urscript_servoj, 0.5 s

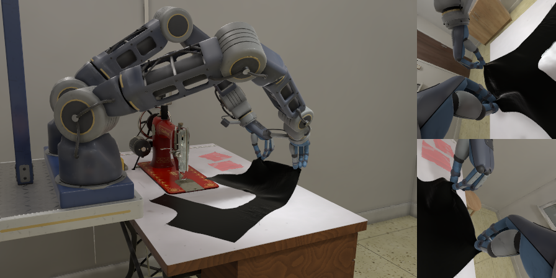R joints 33 63 48 87 -24 14 -39, 829 -90 93, 9 5 -99, 72 69 10, 0, tips 16 36 104, 17 47 106, 4 44 104, -10 44 101. L joints -7 49 -9 94 80 35 -123, 783 38 95, 9 2 -100, -56 83 -3, 0, tips 14 -33 105, 18 -45 105, 3 -44 104, -10 -44 101. Torso joints 519. Camera 47 -1087 455, 42 88 -22, 90 -43 1
servoj([0.5846, 1.1051, 0.8301, 1.5195, -0.4211, 0.2448, -0.6857]) # right
rq_move(255) # right
set_thumb([0.016, 0.036, 0.104]) # right
set_index([0.017, 0.047, 0.106]) # right
set_middle([0.004, 0.044, 0.104]) # right
set_ring([-0.010, 0.044, 0.101]) # right
servoj([-0.1219, 0.8471, -0.1611, 1.6484, 1.3897, 0.6184, -2.1457]) # left
rq_move(255) # left
set_thumb([0.014, -0.033, 0.105]) # left
set_index([0.018, -0.045, 0.105]) # left
set_middle([0.003, -0.044, 0.104]) # left
set_ring([-0.010, -0.044, 0.101]) # left
set_torso([0.519])

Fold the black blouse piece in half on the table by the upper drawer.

servoj([0.8429, 0.9907, 0.8739, 1.7464, -0.3945, -0.0204, -0.6581]) # right
set_thumb([0.017, 0.039, 0.103]) # right
set_index([0.017, 0.044, 0.105]) # right
servoj([-0.2559, 0.7637, -0.0749, 1.6695, 1.6263, 0.4084, -2.3616]) # left
set_thumb([0.014, -0.034, 0.104]) # left
set_index([0.018, -0.044, 0.104]) # left
set_middle([0.003, -0.045, 0.104]) # left
set_torso([0.520])
